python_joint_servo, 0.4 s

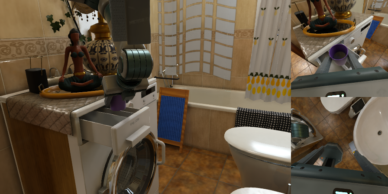R joints 89 35 -79 124 95 -99 89, 483 -129 1101, 0 0 -100, 0 -100 0, 128. L joints 84 17 -126 97 -99 107 4, 504 282 877, -12 80 -59, 99 15 0, 60. Torso joints 787. Camera 430 -424 1100, 23 93 -29, 97 -26 -4
right.servo_j([1.558, 0.612, -1.375, 2.159, 1.664, -1.734, 1.554])
right.gripper.move(0.128)
left.servo_j([1.458, 0.300, -2.199, 1.698, -1.729, 1.875, 0.075])
left.gripper.move(0.060)
torso.move(0.787)

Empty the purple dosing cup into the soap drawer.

left.servo_j([1.457, 0.299, -2.197, 1.697, -1.727, 1.875, 0.075])
left.gripper.move(0.042)
